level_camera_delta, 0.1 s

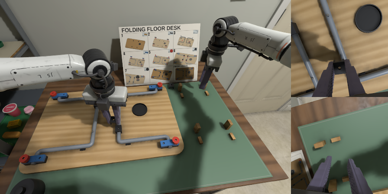R 273 450 496, 0 100 0, -28 0 -96, 38. L -125 463 297, -1 100 0, 100 1 -7, 24. Base. Camera 541, 0 74 67, 100 0 0

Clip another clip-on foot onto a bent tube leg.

R497500500500500500500 L498501500500499499489 B507500544
